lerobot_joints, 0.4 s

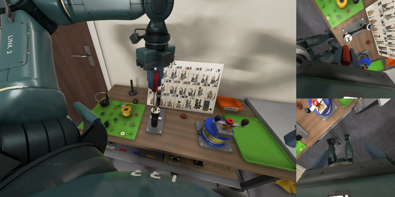R joints 131 45 -94 119 -52 98 -105, 317 -154 317, 0 0 -100, 0 -100 0, 110. L joints 145 51 -120 116 125 -90 129, 359 219 288, 0 0 -100, 96 -29 0, 23. Torso joints 332. Base. Head 37 40. Camera 97 51 481, 61 46 -64, 60 -80 0
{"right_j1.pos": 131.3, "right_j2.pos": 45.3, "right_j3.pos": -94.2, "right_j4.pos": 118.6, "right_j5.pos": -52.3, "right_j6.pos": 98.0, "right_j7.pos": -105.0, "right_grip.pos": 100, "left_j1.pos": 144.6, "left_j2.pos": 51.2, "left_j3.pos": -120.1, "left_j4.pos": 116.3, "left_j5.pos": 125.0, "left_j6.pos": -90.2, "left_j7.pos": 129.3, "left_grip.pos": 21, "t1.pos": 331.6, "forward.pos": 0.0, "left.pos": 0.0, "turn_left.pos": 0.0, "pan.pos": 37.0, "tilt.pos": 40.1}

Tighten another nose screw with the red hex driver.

{"right_j1.pos": 131.3, "right_j2.pos": 45.3, "right_j3.pos": -94.2, "right_j4.pos": 118.6, "right_j5.pos": -52.3, "right_j6.pos": 98.0, "right_j7.pos": -105.0, "right_grip.pos": 100, "left_j1.pos": 143.5, "left_j2.pos": 51.6, "left_j3.pos": -120.0, "left_j4.pos": 117.2, "left_j5.pos": 123.9, "left_j6.pos": -89.4, "left_j7.pos": 127.7, "left_grip.pos": 0, "t1.pos": 331.6, "forward.pos": 0.1, "left.pos": -0.2, "turn_left.pos": 0.0, "pan.pos": 36.9, "tilt.pos": 40.1}
